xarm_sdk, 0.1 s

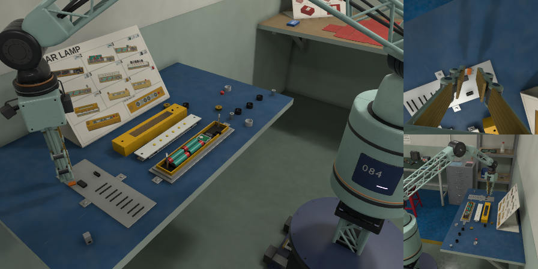R 761 -673 842, 0 0 -100, -50 -87 0, 29. Base. Camera 1061 3 1408, -66 -49 -58, -60 80 0
arm.set_servo_cartesian([760.7, -672.6, 841.8, 179.9, 0.2, -29.8])
arm.set_gripper_position(140)
base.move(0.0, 0.0, 0.0)

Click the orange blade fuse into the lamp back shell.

arm.set_servo_cartesian([760.7, -672.6, 836.3, 179.9, 0.2, -29.8])
base.move(0.0, 0.1, 0.0)
